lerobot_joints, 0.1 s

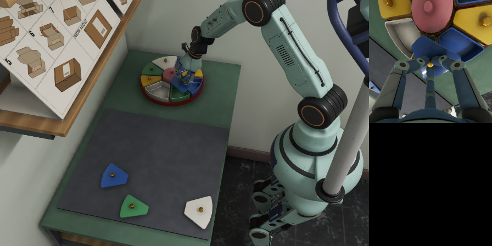R joints 32 38 99 31 28 115, 512 -268 107, 31 4 -95, -94 -11 -31, 9, tips 0 -12 146, 10 5 146, -13 7 146. Torso joints 308. Base. Camera 259 857 1177, 14 -63 -77, -98 -21 0
{"j1.pos": 32.0, "j2.pos": 37.5, "j3.pos": 98.8, "j4.pos": 31.1, "j5.pos": 28.3, "j6.pos": 115.3, "grip.pos": 6, "thumb_x.pos": 0.0, "thumb_y.pos": -11.8, "thumb_z.pos": 146.2, "index_x.pos": 10.1, "index_y.pos": 5.5, "index_z.pos": 145.7, "middle_x.pos": -12.6, "middle_y.pos": 6.7, "middle_z.pos": 145.9, "t1.pos": 308.4, "forward.pos": 0.0, "left.pos": 0.0, "turn_left.pos": 0.0}

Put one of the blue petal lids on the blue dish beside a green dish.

{"j1.pos": 36.3, "j2.pos": 38.2, "j3.pos": 99.6, "j4.pos": 33.1, "j5.pos": 27.6, "j6.pos": 110.8, "grip.pos": 0, "thumb_x.pos": 0.0, "thumb_y.pos": 2.8, "thumb_z.pos": 138.6, "index_x.pos": -6.4, "index_y.pos": -3.6, "index_z.pos": 135.2, "middle_x.pos": 6.5, "middle_y.pos": -5.0, "middle_z.pos": 134.0, "t1.pos": 308.4, "forward.pos": 0.0, "left.pos": 0.0, "turn_left.pos": 0.0}
